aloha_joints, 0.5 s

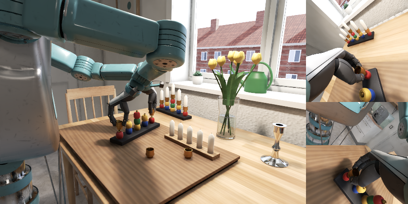R joints 86 25 -104 94 112 -51 -64, 383 -15 111, 0 0 -100, -50 86 0, 23, tips 15 26 124, 24 64 126, 7 64 125. L joints 67 0 -69 60 17 -93 93, 604 54 111, 0 0 -100, -77 -64 0, 22, tips 15 -28 124, 24 -64 126, 7 -65 125. Torso joints 303. Base. Camera 19 -706 374, 60 77 -23, 79 -62 0
[1.173, -0.007, -1.205, 1.045, 0.294, -1.625, 1.619, 0.22, 0.015, -0.028, 0.124, 0.024, -0.064, 0.126, 0.007, -0.065, 0.125, 1.502, 0.428, -1.822, 1.649, 1.957, -0.882, -1.123, 0.24, 0.015, 0.026, 0.124, 0.024, 0.064, 0.126, 0.007, 0.064, 0.125, 0.303, 0.000, 0.000, 0.000]

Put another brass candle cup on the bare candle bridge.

[1.155, -0.009, -1.215, 1.025, 0.282, -1.585, 1.615, 0.07, 0.016, -0.035, 0.123, 0.023, -0.058, 0.125, 0.006, -0.062, 0.124, 1.490, 0.429, -1.852, 1.641, 1.956, -0.830, -1.120, 0.08, 0.016, 0.039, 0.121, 0.023, 0.058, 0.124, 0.007, 0.060, 0.124, 0.302, 0.000, 0.000, 0.000]
